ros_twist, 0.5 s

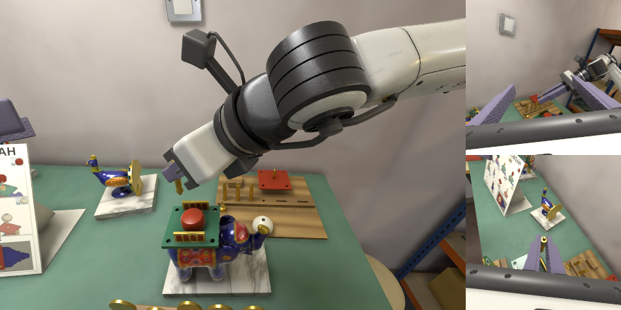R 436 7 252, 55 50 -67, 67 -74 1, 11. L 379 143 380, 51 -86 -7, -78 -49 38, 128. Base. Camera 156 -22 464, 80 -21 -56, -25 -97 0

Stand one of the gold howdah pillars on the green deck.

right_twist: {linear: {x: -0.008, y: 0.020, z: -0.047}, angular: {x: 0.00, y: 0.00, z: 0.00}}
right_gripper: {position: 0.000}
left_twist: {linear: {x: 0.000, y: 0.000, z: 0.000}, angular: {x: 0.00, y: 0.00, z: 0.00}}
left_gripper: {position: 0.128}
cmd_vel: {linear: {x: 0.000, y: 0.000}, angular: {z: 0.000}}
